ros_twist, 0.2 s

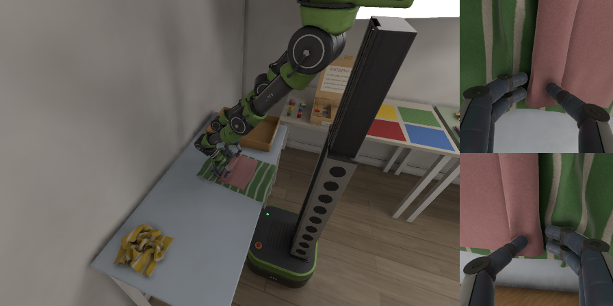R 426 -101 826, -15 1 -99, 99 0 -15, 23, tips 0 -20 146, 12 20 146, -12 20 146. L 429 89 826, -13 -1 -99, -99 -1 13, 24, tips 0 21 146, 12 -20 147, -12 -20 147. Base. Camera 74 888 1760, 27 -70 -66, -93 -36 0

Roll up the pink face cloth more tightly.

right_twist: {linear: {x: 0.000, y: 0.000, z: 0.000}, angular: {x: 0.00, y: 0.00, z: -0.02}}
right_gripper: {position: 0.014}
right_thumb: {thumb_x: 0.000, thumb_y: 0.025, thumb_z: 0.000}
right_index: {index_x: 0.000, index_y: -0.020, index_z: 0.000}
right_middle: {middle_x: 0.000, middle_y: -0.020, middle_z: 0.000}
left_twist: {linear: {x: -0.001, y: 0.002, z: 0.000}, angular: {x: 0.00, y: 0.02, z: 0.00}}
left_gripper: {position: 0.015}
left_thumb: {thumb_x: 0.000, thumb_y: -0.028, thumb_z: 0.001}
left_index: {index_x: 0.000, index_y: 0.022, index_z: 0.000}
left_middle: {middle_x: 0.000, middle_y: 0.023, middle_z: 0.000}
cmd_vel: {linear: {x: 0.000, y: 0.000}, angular: {z: 0.00}}
